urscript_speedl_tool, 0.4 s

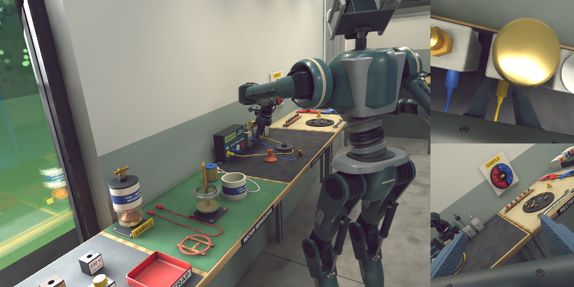R 766 378 1565, -58 7 81, 78 34 52, 110. L 196 520 1692, -28 94 19, 57 0 82, 32. Base. Camera 567, -3 31 95, 100 10 0

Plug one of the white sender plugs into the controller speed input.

speedl(in_tool([0.000, 0.000, 0.000, 0.00, 0.00, 0.00]), a=5) # right
rq_move(0) # right
speedl(in_tool([-0.036, -0.031, -0.088, -0.02, 0.00, 0.08]), a=5) # left
rq_move(182) # left
set_base([0.000, 0.000, 0.000])
